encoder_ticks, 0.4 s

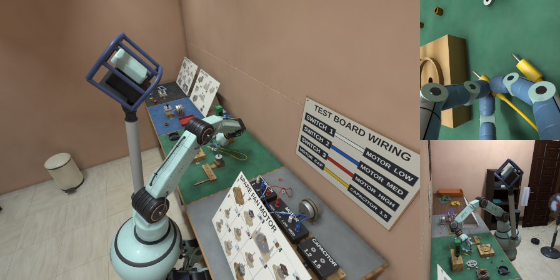R joints -32 41 72 35 78 56, 362 426 36, -54 42 -73, 57 -45 -69, 4, tips 0 -8 142, 11 2 143, -11 2 143. Torso joints 157. Base. Camera 101 -639 899, 18 78 -59, 95 -29 -9
1685,2510,2868,2451,2930,2688,4,0,-8,142,11,2,143,-11,2,143,157,0,0,2048

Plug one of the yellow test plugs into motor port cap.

1681,2481,2855,2447,2963,2716,0,0,-7,141,1,0,138,-1,1,138,157,0,0,2048
